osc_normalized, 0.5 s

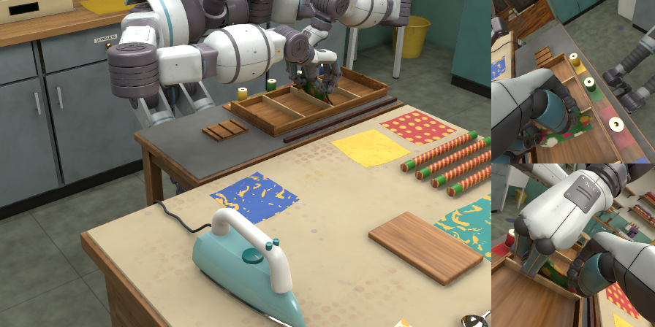R 524 133 71, -1 26 -96, 1 96 26, 0, tips 22 52 151, 30 68 154, 6 65 152. L 421 136 72, -10 25 -96, 3 97 25, 0, tips 20 -51 151, 30 -68 154, 6 -65 152. Base. Camera 1708 -1092 808, -68 53 -51, 61 79 0

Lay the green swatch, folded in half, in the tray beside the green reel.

[-0.005, -0.168, -0.086, 0.000, 0.000, 0.000, 1.00, 0.000, 0.000, 0.000, 0.000, 0.000, 0.000, 0.000, 0.000, 0.000, 0.001, -0.164, -0.087, 0.000, 0.000, 0.000, 1.00, 0.000, 0.000, 0.000, 0.000, 0.000, 0.000, 0.000, 0.000, 0.000, 0.000, 0.000, 0.000]
